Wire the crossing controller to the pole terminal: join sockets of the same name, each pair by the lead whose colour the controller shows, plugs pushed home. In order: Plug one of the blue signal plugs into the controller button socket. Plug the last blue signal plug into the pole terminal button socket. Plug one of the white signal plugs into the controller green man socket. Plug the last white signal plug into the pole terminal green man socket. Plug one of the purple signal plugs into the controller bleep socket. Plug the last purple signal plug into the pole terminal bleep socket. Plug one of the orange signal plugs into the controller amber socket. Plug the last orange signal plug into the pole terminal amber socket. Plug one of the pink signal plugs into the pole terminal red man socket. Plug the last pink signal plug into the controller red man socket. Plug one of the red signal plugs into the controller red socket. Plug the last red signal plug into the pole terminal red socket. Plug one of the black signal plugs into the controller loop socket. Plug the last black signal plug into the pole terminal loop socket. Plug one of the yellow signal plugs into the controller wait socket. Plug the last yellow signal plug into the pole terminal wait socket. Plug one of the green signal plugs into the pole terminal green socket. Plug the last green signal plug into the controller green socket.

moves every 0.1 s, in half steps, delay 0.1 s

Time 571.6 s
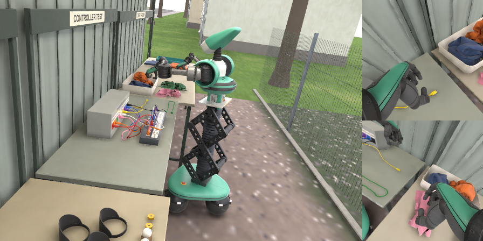C520 R514644944503595470400500491014t517526606i517568608m507543574r490540566l479539559e598630916 L452646874505596527598500482012t517472606i517434608m507456574r491460566l479461560e481603770

L494550499500496500500t500501500
L493572498500494500500
L490594497500492500500
L489606498500492500500e513542511
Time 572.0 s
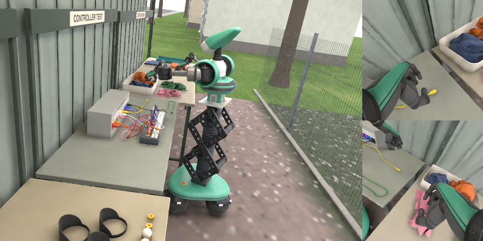C520 R514644944503595470400500491014t517526606i517568608m507543574r490540566l479539559e598630916 L451658874504596527599500485014t517474606i517433608m507456574r491460566l479461560e483610771

L490612497500492500500e515542514
L490608497501492502500e519544516
L493598498501494502500e520542517
L496584498e519536516
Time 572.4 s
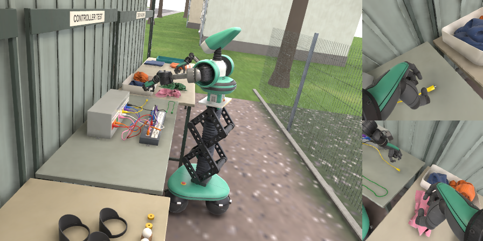C520 R514644944503595470400500491014t517526606i517568608m507543574r490540566l479539559e598630916 L449679874503596527600500490014t517473606i517433608m507456574r491460566l479461560e485617774

L499560498
L499536498
L500516500
hold
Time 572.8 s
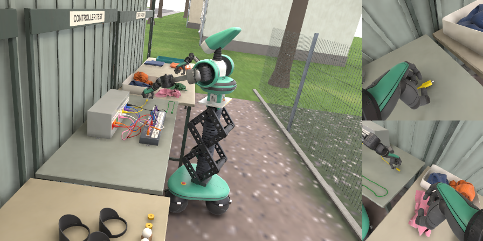C520 R514644944503595470400500491014t517526606i517568608m507543574r490540566l479539559e598630916 L448692873502596527600500491014t517473606i517433608m507456574r491460566l479461560e489623776

hold
hold
L497504502
L496510505
L496516508500502500500
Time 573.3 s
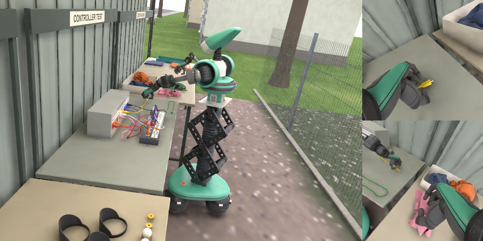C520 R514644944503595470400500491014t517526606i517568608m507543574r490540566l479539559e598630916 L448693874502596528600500491014t517473606i517433608m507456574r491460566l479461560e489623777

L496520508501504502500
L496522505
L498520501
L498516501
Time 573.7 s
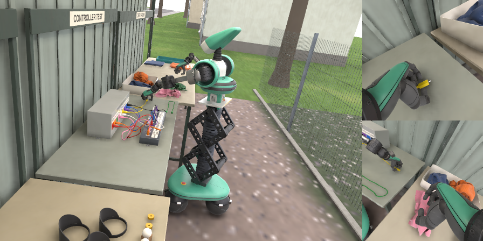C520 R514644944503595470400500491014t517526606i517568608m507543574r490540566l479539559e598630916 L447697875502596528599501489014t517473606i517433608m507456574r491460566l479461560e491625779

L500514500t500497500i500503500
Lt500495500i500505500
hold
Li501505500
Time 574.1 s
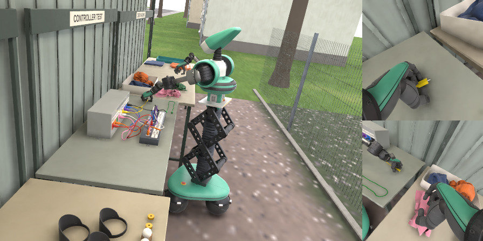C520 R514644944503595470400500491014t517526606i517568608m507543574r490540566l479539559e598630916 L447700875502596528599501489010t517471606i517435608m507456574r491460566l479461560e492626780

Li501505500
Lt500498500i501505500
Lt500498499i500504498m500500499r499500499
Lt501488494i502512493m500500497r499500497l500499498
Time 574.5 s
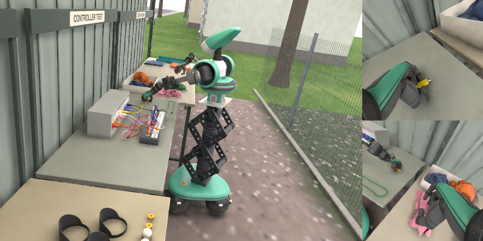C520 R514644944503595470400500491014t517526606i517568608m507543574r490540566l479539559e598630916 L447700875502596528599501489006t518469606i518440608m507456574r491460566l479461560e492626780

Lt502479487i504519486r500500497l501500497
Lt502482490i503516490m500500497r500500497l501499497
Lt502484493i503513494m500500497r500500497l501499497
Lt501489496i501510496m500500497r500500497
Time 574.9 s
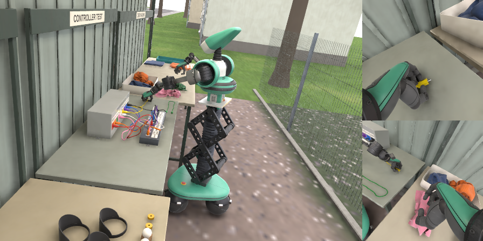C520 R514644944503595470400500491014t517526606i517568608m507543574r490540566l479539559e598630916 L447700875502596528599501489002t518466605i519442606m507456571r490460563l479460557e492626780

Lm500500497r500500497l500500498
Lt501489494m500500497r500500497l500500498
Lm500500497l500500498
Lm500500497r500499497l500499498
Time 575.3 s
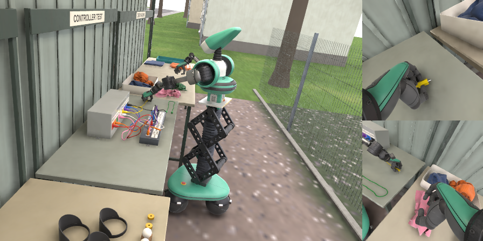C520 R514644944503595470400500491014t517526606i517568608m507543574r490540566l479539559e598630916 L447700875502596528599501489002t518466606i518442607m507456567r490460559l479460554e492626780

Lt502486492i503513493m500500497l500499498
Lt502487493i503512494
Lt501489494i502510495m500499498r500499499l500499499
hold
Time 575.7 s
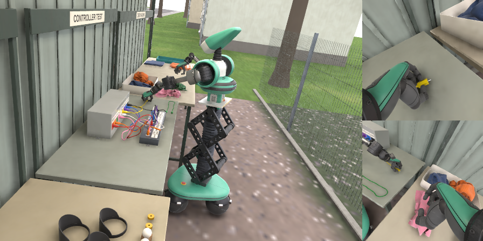C520 R514644944503595470400500491014t517526606i517568608m507543574r490540566l479539559e598630916 L447700875502596528599501489002t518466606i520442607m507456564r490459557l478459552e492626780

Lt502489494i497510495r499499499
Lt503486492i501513493r499499499
Lt503485492i502514493
Lr500499499
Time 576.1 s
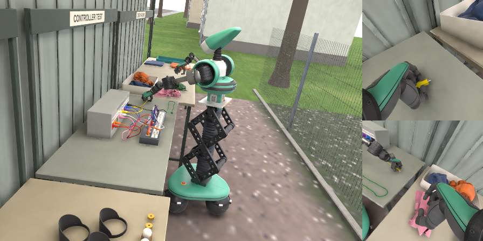C520 R514644944503595470400500491014t517526606i517568608m507543574r490540566l479539559e598630916 L447700875502596528599501489002t517466606i519442607m507455563r490458556l478458551e492626780

Lt502489494i501510495
hold
hold
Lt502486492i502512494
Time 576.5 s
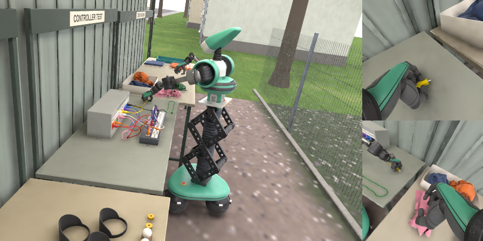C520 R514644944503595470400500491014t517526606i517568608m507543574r490540566l479539559e598630916 L447700875502596528599501489002t518466606i518442607m507455563r490457555l478458551e492626780

Lt503484490i503515492
L499494498t502488493i502511495l500500499
L499482496t502489494i502510496
L501456487500504500500
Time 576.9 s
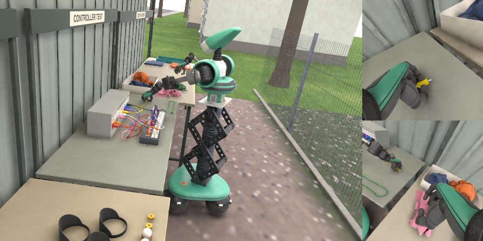C520 R514644944503595470400500491014t517526606i517568608m507543574r490540566l479539559e598630916 L447699875502596528599501489002t518466606i518442607m507455563r490457555l478458550e491626779

L502426476502510499500i502510495l501500500e462462448
L502400466502518499500t501488493i502512494e455448432
L505386459502526499500t502485491i503514492e459444421
L505378456500532497500t502483489i503516490e466442416
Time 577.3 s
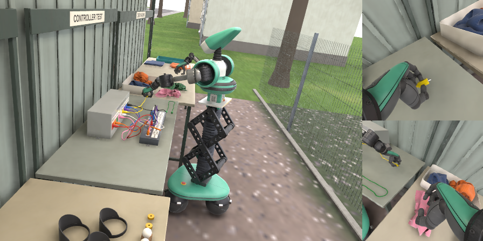C520 R514644944503595470400500491014t517526606i517568608m507543574r490540566l479539559e598630916 L448686871504596528599501483002t518466606i519442608m507455563r490457555l478458550e485620770

L507376455500534497500t502480488i504518489r500500501e473440420
L508382457500534497500t503478485i505520487e483444426
L508386460502532499500t503476483i505522485e490448436
L507406465500526500500t503476484e495458449
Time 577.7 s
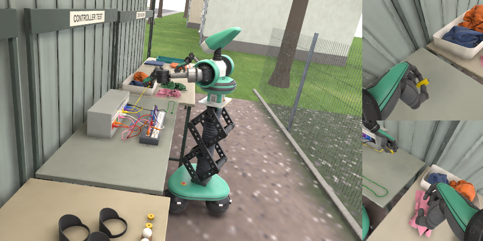C520 R514644944503595470400500491014t517526606i517568608m507543574r490540566l479539559e598630916 L449659861512596527591500459002t519466605i518442607m507455563r490457556l478458550e479605751

L505436476499518498500
L502462489500512497500t503477485
Lt503478485i505521486
L500496500500502500500t502482488i504518489m500499499r500499499
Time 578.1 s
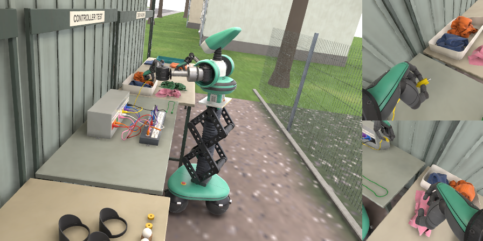C520 R514644944503595470400500491014t517526606i517568608m507543574r490540566l479539559e598630916 L450647856515596526586500449001t519465605i518442607m507455563r490457556l478458550e479602746

Lt501486492i503514493m500499498r500499498l500499499
Lt501490494i502510495
Lm499500500 B499501501
Lm500500501r500500501l500501501 B497505504
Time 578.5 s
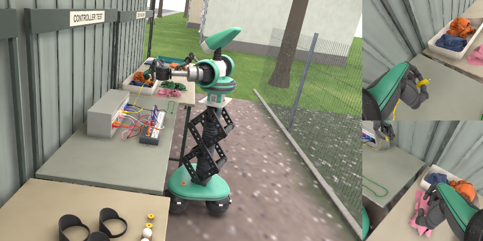C520 R514644944503595470400500491014t517526606i517568608m507543574r490540566l479539559e598630916 L450647856515596525586500448002t519465606i518442608m507454561r490456555l478457550e479602746

B494512508
L501498494 B491519513
B488526518
B484532522
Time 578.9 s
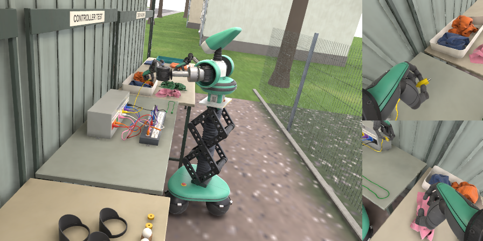C520 R511645939503595470401500489014t517526606i517568608m507543574r490540566l479539559e596630912 L449647850515596525587500450003t519466606i518441608m507454562r490456556l478458550e480602739

B481537526
B479541529
B477545532
B476548534
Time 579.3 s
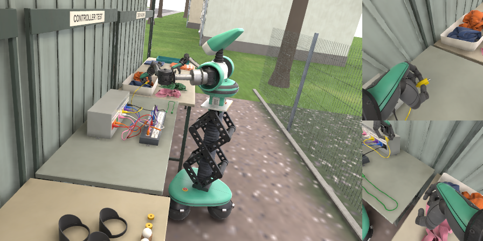C520 R502645916505595471402500482014t517526606i517568608m507543574r490540566l479539559e588630896 L447647823513596527590500457003t519466606i518442608m507454562r490456556l478458550e486602715

B474550535
B474551536
B473551536
B474550536
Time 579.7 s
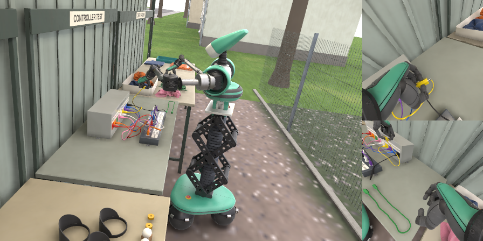C520 R491644880509595472404500471014t517526606i517568608m507543574r490540566l479539559e578630867 L447647781510595528595500467003t519466606i519442608m507454562r490456556l478458550e499602675

B475548534
B477546532
B479542530
B481538527
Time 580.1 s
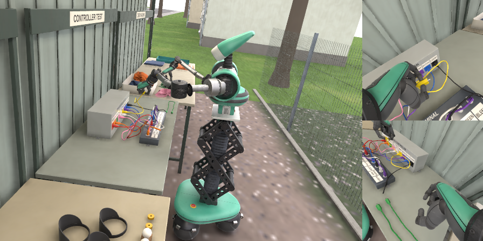C520 R486644852511596473407500463014t517526606i517568608m507543574r490540566l479539559e574630850 L450647749507595529597500476003t519466606i519442608m507454562r490456556l478458550e509602652

B483533524
B486528519
B489521515
B493514510
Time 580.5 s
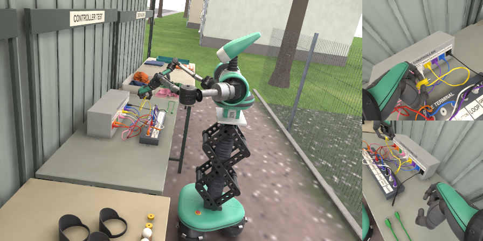C520 R483644827513596474410500456014t517526606i517568608m507543574r490540566l479539559e571630831 L455647722505595530599500483003t519466606i519442608m507454562r490456556l478458550e522602629

B497507506
hold
hold
L499500502
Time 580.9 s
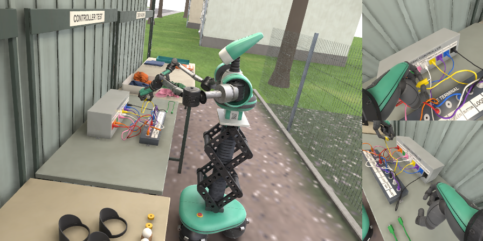C520 R482644823514596474411500454014t517526606i517568608m507543574r490540566l479539559e570630829 L456647717504595530599500485003t519466606i519442608m507454562r490456556l478458550e524602626

hold
hold
hold
Lt500490494i502511494m500501501
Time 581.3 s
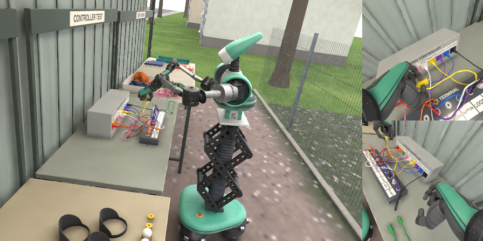C520 R482644823514596474411500454014t517526606i517568608m507543574r490540566l479539559e570630829 L456647717505595529599500485003t519466606i519442608m507454562r490456556l478458550e524602626

hold
hold
hold
L510496489
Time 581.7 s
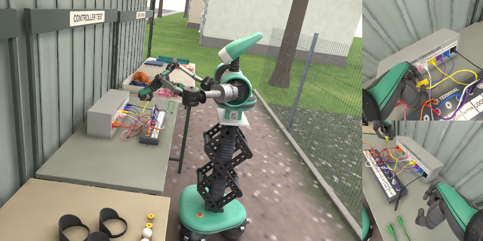C520 R482644823514595474411500454014t517526606i517568608m507543574r490540566l479539559e570630829 L456647718505596529599500485002t518466606i518442608m507455563r490456556l478458550e524602626

L519494479499502502500
L528494470490508511500
L530498472481516521500
L528500479473522532500
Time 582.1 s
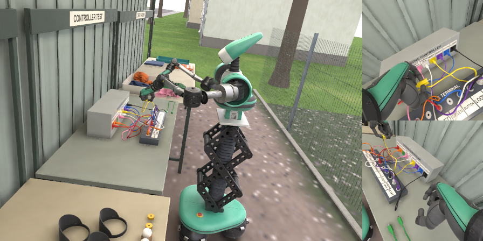C520 R482644823514595474411500454014t517526606i517568608m507543574r490540566l479539559e570630829 L460646713501597525598504481002t518466606i518442608m507455563r490456556l478458550e527601620

L523502484468526537500
L521502486468528537500
L521504486468528537500
L521506486467528539500
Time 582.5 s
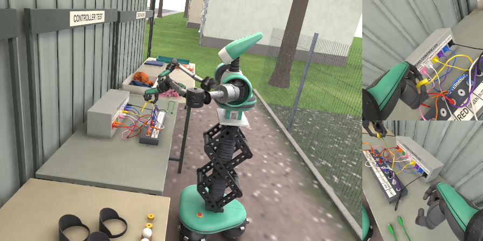C520 R482644823514595474411500454014t517526606i517568608m507543574r490540566l479539559e570630829 L463647709481598508591520463002t518466606i518442608m507455563r490456556l478458550e529600617

L521508486467526539500e512496482
L521510486468526537500
L519510487468528537500
L519512487468528537500
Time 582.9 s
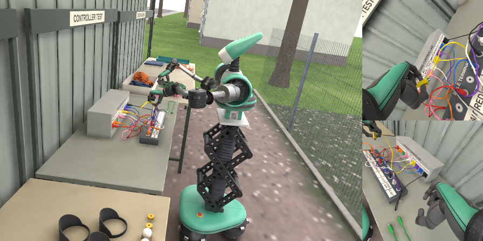C520 R482644823514595474411500454014t517526606i517568608m507543574r490540566l479539559e570630829 L467648705451587490571533437002t518466606i518442607m507455563r490456556l478458550e533600612

L517514487469528539500
L517516487469526539500
L515516486467526539500
L515518488466528537500
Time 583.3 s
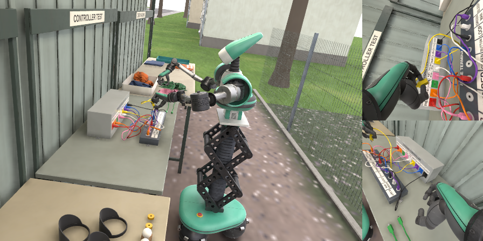C520 R482644823514595474411500454014t517526606i517568608m507543574r490540566l479539559e570630829 L470650703430570485550533420002t518466606i518442607m507455563r490456556l478458550e536603610

L514520488468528537500e517508485
L510522489469526539500
L508522490469526539500
L506526492470526535500
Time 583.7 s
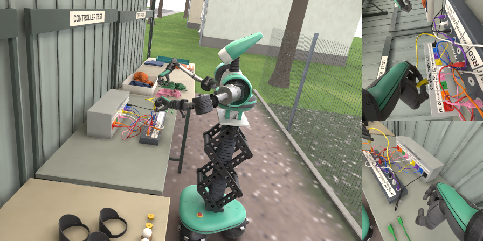C520 R482644823514595474411500454014t517526606i517568608m507543574r490540566l479539559e570630829 L472654700411544487525522406002t518466606i518442607m507455563r490456556l478458550e539605606

L505528495475522531500
L503532497483514521500
L501530498492506510500
L500518500
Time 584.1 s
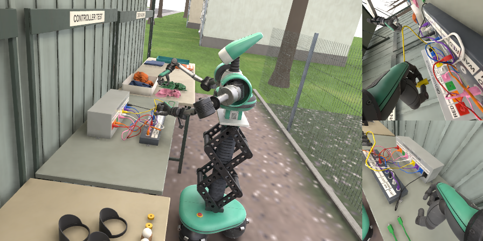C520 R482644823514595474411500454014t517526606i517568608m507543574r490540566l479539559e570630829 L473659699403522495507508401002t518466606i518442607m507455563r490456556l478458550e541609605

L500506500500502500500
hold
hold
hold
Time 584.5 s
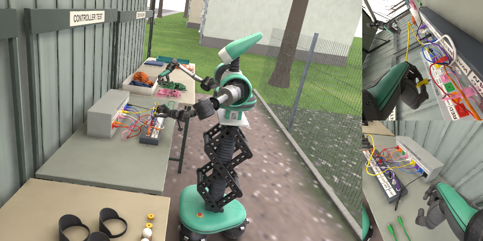C520 R482644823514595474411500454014t517526606i517568608m507543574r490540566l479539559e570630829 L473661699402521497505507400002t518466606i518442607m507455563r490456556l478458550e542610605

L496510501
L492520500501500498500e490502511
L486534502500500494500
L482542502502500493500
